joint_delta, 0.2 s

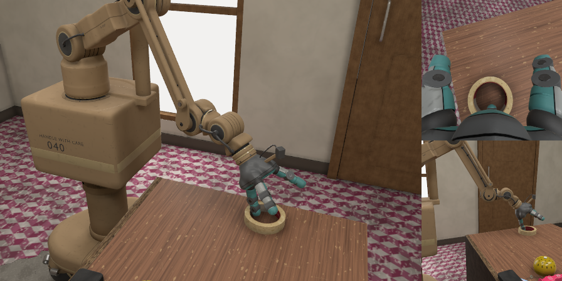R joints -71 64 149 0 43 120, 281 717 83, 24 69 -68, 70 -61 -37, 133, tips 0 -80 120, 70 40 120, -69 40 120. Torso joints 70. Camera 1065 816 639, -84 -29 -46, -34 94 2

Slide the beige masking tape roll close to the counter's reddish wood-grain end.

R503480529501512500500m500500500
